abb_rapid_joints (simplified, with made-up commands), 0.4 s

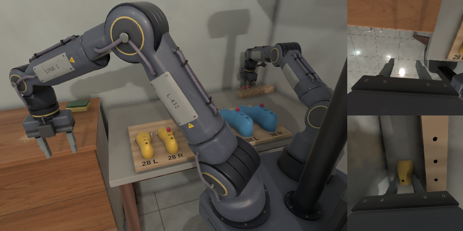R joints 13 61 -23 34 -2 65 77, 673 -471 22, 19 -14 -97, -97 15 -21, 35. L joints 17 21 -34 77 -2 71 -58, 376 560 130, 0 0 -100, -18 -98 0, 60. Torso joints 403. Base. Camera -195 458 499, 79 -38 -49, -45 -89 -3
T_ROB_R: MoveAbsJ [13.2,61.2,-22.5,34.3,-1.9,65.2,77.1], v10, fine, tool0;
T_ROB_R: g_MoveTo 35.1;
T_ROB_L: MoveAbsJ [17.1,21.0,-34.1,76.7,-1.8,70.8,-57.8], v10, fine, tool0;
T_ROB_L: g_MoveTo 59.8;
Set_torso [402.7];
Set_base [0.0,0.0,0.0];

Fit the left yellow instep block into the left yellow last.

T_ROB_R: MoveAbsJ [11.0,60.9,-23.0,36.0,-2.2,64.5,79.0], v50, fine, tool0;
T_ROB_R: g_MoveTo 50.2;
Set_base [0.1,0.0,0.0];
